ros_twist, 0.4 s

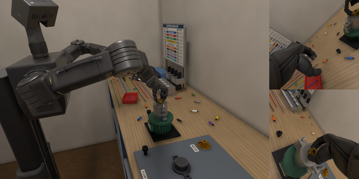R 561 -3 189, -2 -1 -100, 91 41 -2, 20, tips 15 24 103, 20 57 104, 5 58 104, -8 34 51, -18 33 46. L 451 271 240, 0 0 -100, -100 0 0, 38, tips 12 -14 104, 20 -65 106, 6 -65 106, -9 -34 55, -18 -33 50. Base. Camera 284 -818 604, 17 91 -37, 97 -22 -9

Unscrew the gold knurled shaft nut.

right_twist: {linear: {x: 0.003, y: 0.001, z: 0.001}, angular: {x: -0.01, y: -0.01, z: 1.72}}
right_gripper: {position: 0.005}
right_thumb: {thumb_x: -0.001, thumb_y: 0.007, thumb_z: -0.001}
right_index: {index_x: 0.000, index_y: -0.007, index_z: 0.000}
right_middle: {middle_x: 0.000, middle_y: -0.006, middle_z: -0.002}
right_ring: {ring_x: 0.000, ring_y: 0.002, ring_z: -0.007}
right_little: {little_x: -0.001, little_y: 0.003, little_z: -0.002}
left_twist: {linear: {x: 0.000, y: 0.000, z: 0.000}, angular: {x: 0.00, y: 0.00, z: 0.00}}
left_gripper: {position: 0.038}
left_thumb: {thumb_x: 0.000, thumb_y: 0.000, thumb_z: 0.000}
left_index: {index_x: 0.000, index_y: 0.000, index_z: 0.000}
left_middle: {middle_x: 0.000, middle_y: 0.000, middle_z: 0.000}
left_ring: {ring_x: 0.000, ring_y: 0.000, ring_z: 0.000}
left_little: {little_x: 0.000, little_y: 0.000, little_z: 0.000}
cmd_vel: {linear: {x: 0.000, y: 0.000}, angular: {z: 0.000}}
